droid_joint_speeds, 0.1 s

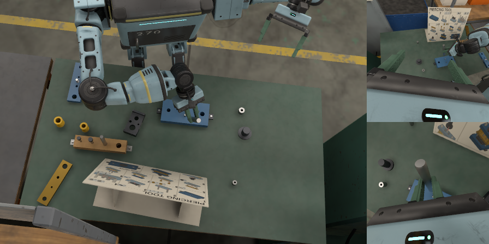R joints 103 8 -91 110 -126 85 83, 443 76 996, 49 19 -85, 35 -94 -1, 19. L joints 34 86 40 125 -64 84 6, 348 348 1309, 64 -46 -62, -62 -78 -6, 110. Torso joints 466. Base. Camera 931 -120 2349, -33 11 -94, 16 99 5

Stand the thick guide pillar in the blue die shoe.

[-0.02, 0.22, -0.25, 0.42, -0.57, -0.78, -0.54, 1.00, 0.00, -0.01, 0.00, 0.00, 0.00, 0.01, 0.00, 0.00, 0.000, 0.000, 0.000, 0.00]
